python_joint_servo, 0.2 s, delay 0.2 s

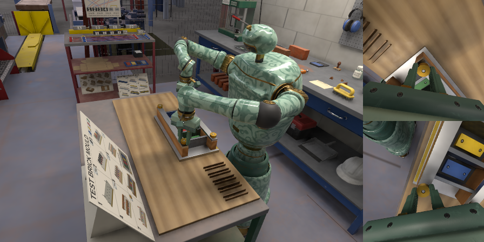R joints 122 46 -103 125 -109 101 -79, 412 -171 965, 0 0 -100, 82 58 0, 27. L joints 116 31 -102 88 -111 104 60, 555 153 964, 0 0 -100, 60 -80 0, 27. Torso joints 245. Base. Camera 899 853 1564, -35 -76 -54, -92 39 5
right.servo_j([2.126, 0.794, -1.790, 2.180, -1.895, 1.756, -1.378])
right.gripper.move(0.027)
left.servo_j([2.022, 0.533, -1.772, 1.538, -1.933, 1.823, 1.052])
left.gripper.move(0.027)
torso.move(0.245)
base.move(0.000, 0.000, 0.000)

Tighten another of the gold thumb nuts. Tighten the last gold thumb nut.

right.servo_j([2.065, 0.791, -1.727, 2.178, -1.945, 1.809, -0.482])
right.gripper.move(0.017)
left.servo_j([2.061, 0.525, -1.835, 1.537, -1.871, 1.765, 0.233])
left.gripper.move(0.017)
torso.move(0.246)
